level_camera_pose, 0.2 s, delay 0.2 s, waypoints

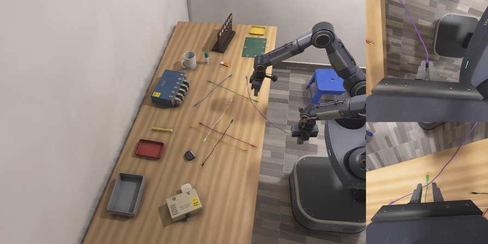R 272 1291 1122, 0 100 0, -40 0 -91, 25. L 428 1271 762, 0 100 0, 100 0 -10, 7. Base. Camera 1372, -10 80 59, 99 12 0
R568823530500600500460500409025 L607818440500600500600500490007 B500500500

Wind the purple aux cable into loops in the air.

R568828530500600500459500409019 L607818440500600500599500490000
